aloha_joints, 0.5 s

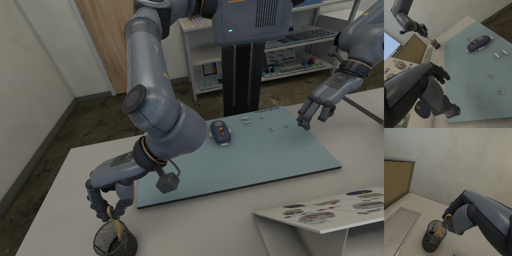R joints 83 37 -93 38 -131 82 -61, 754 -359 928, 29 -29 -91, 1 -95 31, 0, tips 17 37 123, 24 53 125, 6 54 124, -13 40 61. L joints 87 86 -114 136 64 -20 17, 451 140 885, 0 0 -100, -49 87 0, 70, tips 17 -4 124, 28 -90 125, 6 -90 124, -13 -40 67. Torso joints 638. Base. Camera 914 -142 1259, -76 -14 -63, -7 99 -14
[1.523, 1.506, -1.984, 2.374, 1.120, -0.355, 0.298, 0.73, 0.017, -0.004, 0.124, 0.028, -0.090, 0.125, 0.006, -0.090, 0.124, -0.013, -0.040, 0.067, 1.457, 0.646, -1.619, 0.666, -2.292, 1.433, -1.058, 0.00, 0.017, 0.037, 0.123, 0.024, 0.053, 0.125, 0.006, 0.054, 0.124, -0.013, 0.040, 0.061, 0.638, 0.000, 0.000, 0.000]

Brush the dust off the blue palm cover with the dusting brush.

[1.523, 1.506, -1.984, 2.375, 1.119, -0.356, 0.300, 0.73, 0.017, -0.004, 0.124, 0.027, -0.090, 0.125, 0.006, -0.091, 0.125, -0.013, -0.040, 0.067, 1.599, 0.813, -1.620, 0.898, -2.245, 1.569, -1.095, 0.00, 0.020, 0.061, 0.112, 0.023, 0.038, 0.119, 0.006, 0.044, 0.119, -0.013, 0.041, 0.058, 0.638, 0.000, 0.000, 0.000]
